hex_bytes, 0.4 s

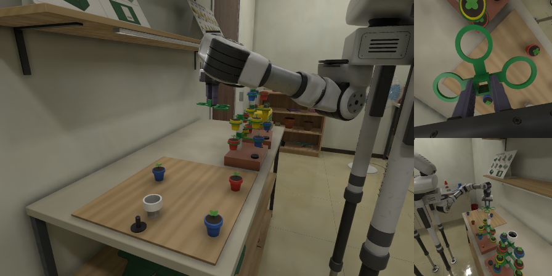R 20 137 919, 0 100 0, 59 0 -81, 25. Base. Camera 434, 0 30 95, 100 -1 0

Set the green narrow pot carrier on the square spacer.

A7178869C7F47FEBB2D22800800800
